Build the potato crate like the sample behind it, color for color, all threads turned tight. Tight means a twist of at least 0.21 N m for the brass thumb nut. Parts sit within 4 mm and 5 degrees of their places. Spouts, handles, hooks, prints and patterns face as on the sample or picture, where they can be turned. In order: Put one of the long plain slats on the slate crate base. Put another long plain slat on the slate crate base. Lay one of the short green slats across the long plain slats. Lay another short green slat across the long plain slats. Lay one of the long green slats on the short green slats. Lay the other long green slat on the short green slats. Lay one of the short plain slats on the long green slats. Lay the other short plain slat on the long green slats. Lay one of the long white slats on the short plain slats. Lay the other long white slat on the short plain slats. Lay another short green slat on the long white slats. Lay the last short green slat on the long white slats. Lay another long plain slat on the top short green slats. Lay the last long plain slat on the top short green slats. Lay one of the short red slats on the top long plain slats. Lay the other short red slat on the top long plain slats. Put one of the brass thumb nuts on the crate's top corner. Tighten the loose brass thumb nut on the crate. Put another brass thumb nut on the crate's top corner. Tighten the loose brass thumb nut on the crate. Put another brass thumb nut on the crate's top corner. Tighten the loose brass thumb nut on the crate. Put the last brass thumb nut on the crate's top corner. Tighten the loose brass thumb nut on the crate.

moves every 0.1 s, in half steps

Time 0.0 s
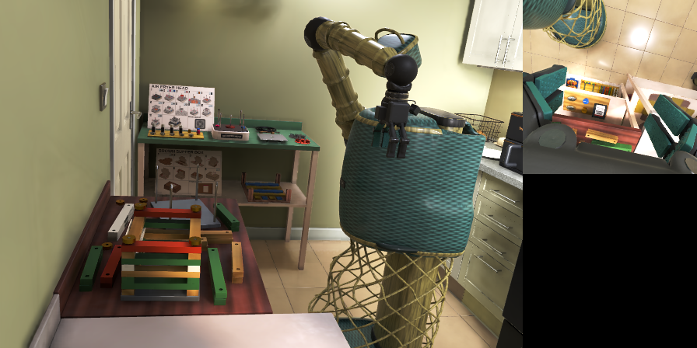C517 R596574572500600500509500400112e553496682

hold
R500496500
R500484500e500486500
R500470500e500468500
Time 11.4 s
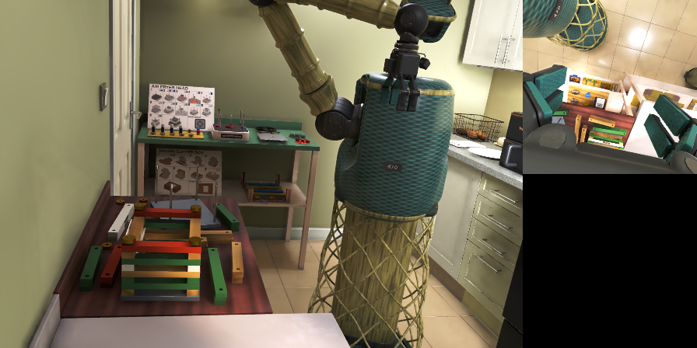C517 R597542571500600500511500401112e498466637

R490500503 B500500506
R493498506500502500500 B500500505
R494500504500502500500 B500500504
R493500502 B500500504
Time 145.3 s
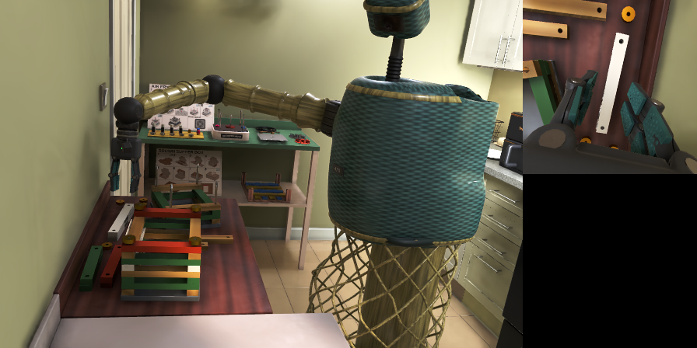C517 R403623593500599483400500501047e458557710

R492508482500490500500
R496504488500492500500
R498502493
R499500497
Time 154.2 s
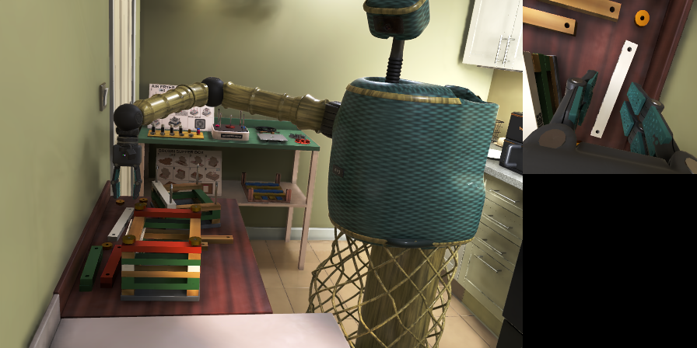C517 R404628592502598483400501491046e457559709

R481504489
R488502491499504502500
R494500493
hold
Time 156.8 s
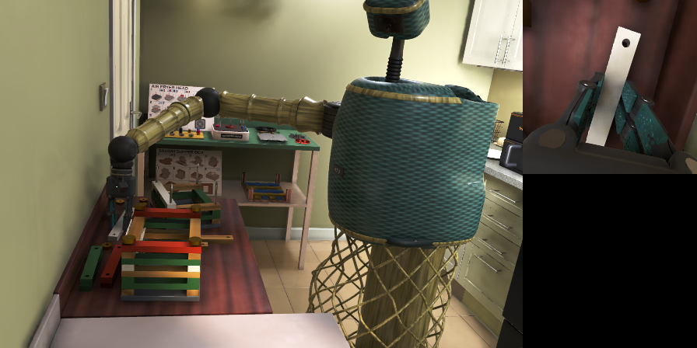C517 R401652589501598483400500496028e455569703

hold
R501486498
R501470498
R502450501
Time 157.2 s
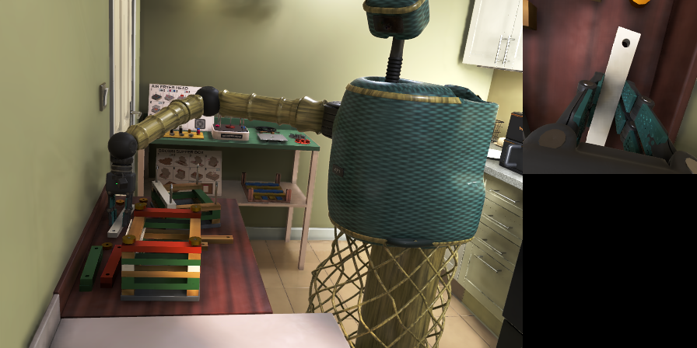C517 R401648589501598483400500496028e455568703

R506432502
R513414505500498500500
R520404510500494500500e509468521
R530404518501492498500
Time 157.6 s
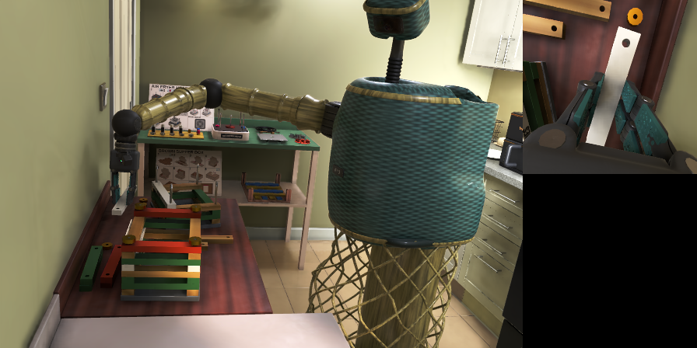C517 R404629591501598482400500494028e457560707

R540410524501492498500
R553418530502488501500
R565428537502486501500
R574442543501486498500
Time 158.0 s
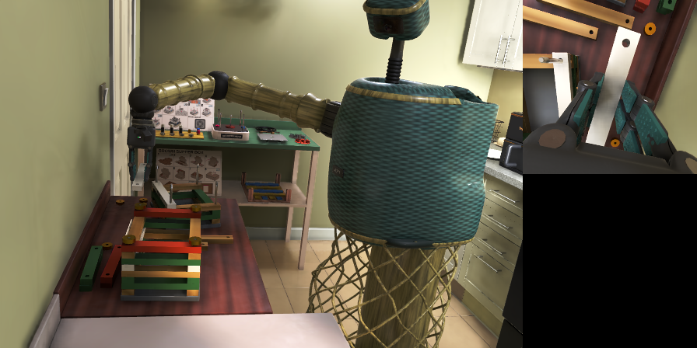C517 R417612598501598483401499485028e462553717

R579454545501484498500e531496559
R584466549501484498500
R587478552501484496500
R589484553501484498500
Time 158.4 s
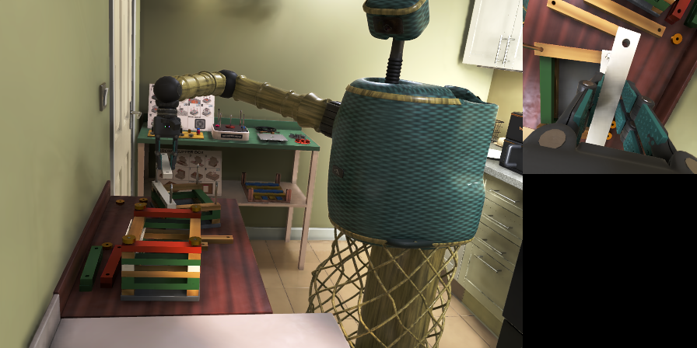C517 R435606609504598483404499474028e470552731

R590492551501486498500
R588500550501486498500
R582504548501486498500
R570506541501488498500e535514543
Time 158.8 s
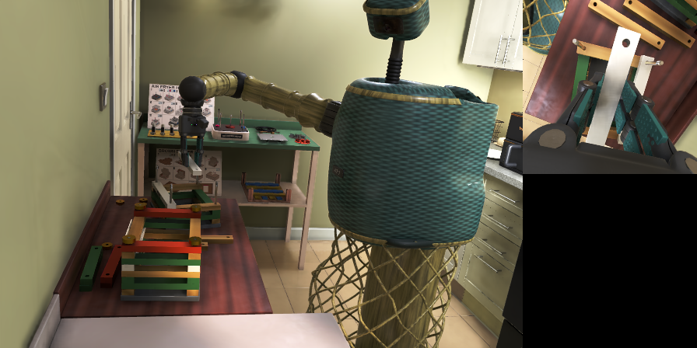C517 R454605619505598483407499464028e480553744

R556506532501492498500e528516534
R538506523501494498500
R525504514
R516504508503496499500
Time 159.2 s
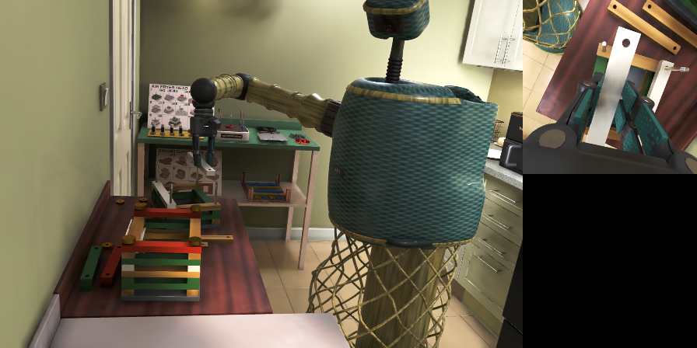C517 R461606624507598484408500461028e485556750

R511502504
hold
hold
hold
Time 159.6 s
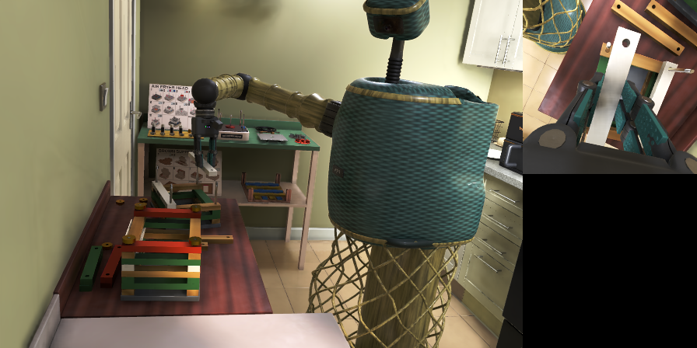C517 R462607624507599485409500460028e485556750

R511504504
R522508508
R524514509
R516520508
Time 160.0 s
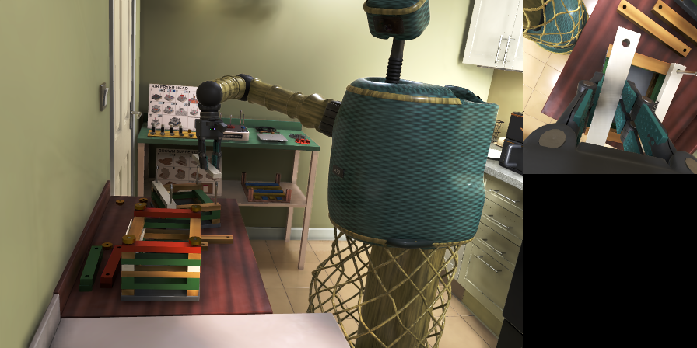C517 R466609626507599485409500460028e487557752

R509522504
R504520500
R501516498
R501512498
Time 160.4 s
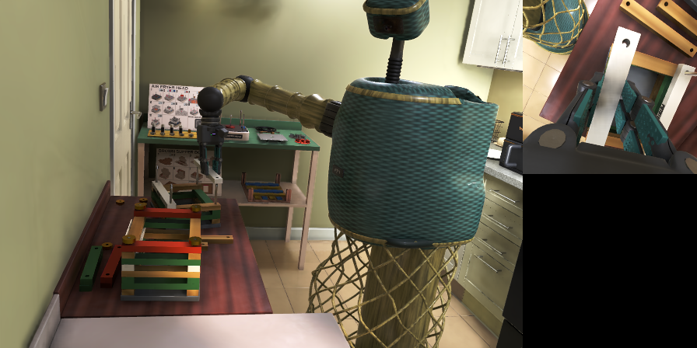C517 R467614626507599485409500460028e487558752

R500506500
R500502500
hold
hold
R503502497500500504500
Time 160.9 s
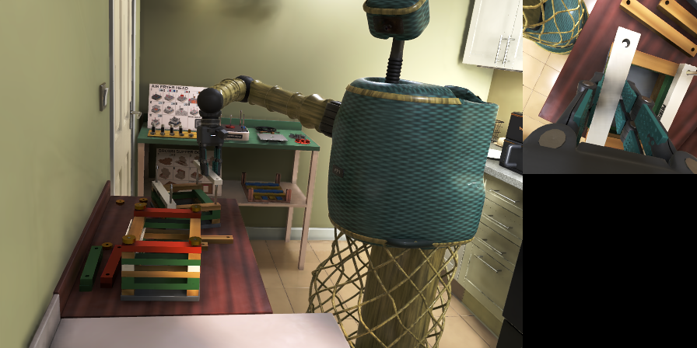C517 R467614626507599485409500460028e488558753

R505506498503500510500
R505516498
R503526499
R500538500498500495500
